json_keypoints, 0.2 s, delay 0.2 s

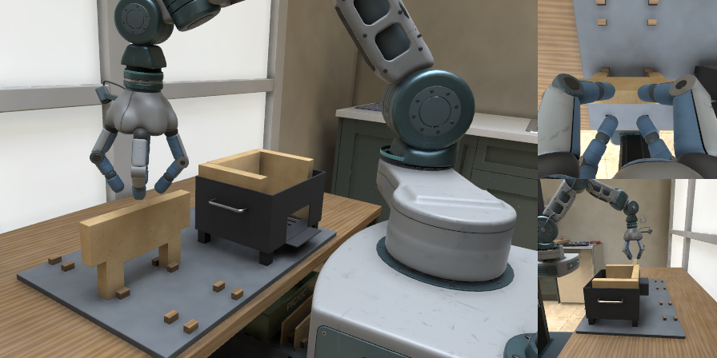R 539 31 930, 7 0 -100, -74 -68 -5, 48, tips 0 -35 155, 32 0 154, 0 32 154, -32 0 154. Camera 12 535 1156, 47 -84 -28, -86 -50 6
{"arm": {"points": [530.8, 30.6, 1049.5, 564.0, 53.9, 931.5, 514.0, 8.0, 928.0], "thumb": [0.0, -35.1, 155.3], "index": [31.6, 0.0, 154.4], "middle": [0.0, 31.8, 154.2], "ring": [-32.0, 0.0, 154.2]}}

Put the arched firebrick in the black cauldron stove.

{"arm": {"points": [539.3, 29.8, 1011.6, 569.6, 57.1, 891.6, 509.5, 2.0, 891.6], "thumb": [0.0, -40.4, 157.1], "index": [40.5, 0.0, 157.6], "middle": [0.0, 40.9, 157.4], "ring": [-40.0, 0.0, 157.4]}}
